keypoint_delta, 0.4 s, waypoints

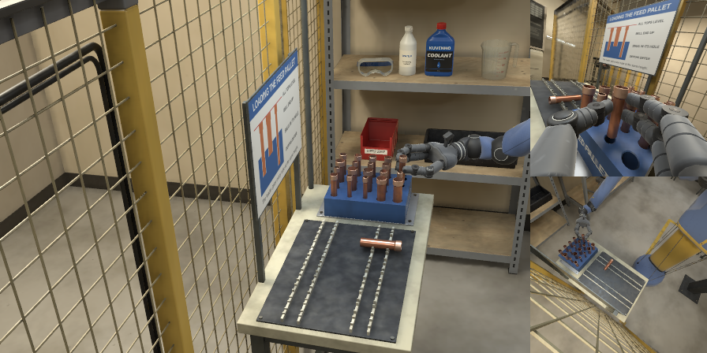R 363 847 1661, -91 -2 -41, -40 -18 90, 14, tips 0 -19 176, 15 20 178, -15 14 178. Base. Camera 976, -3 46 89, 100 7 0

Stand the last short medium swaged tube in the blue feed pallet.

R498503502495499512505505488t500518492i500484494m500483493 B500500501
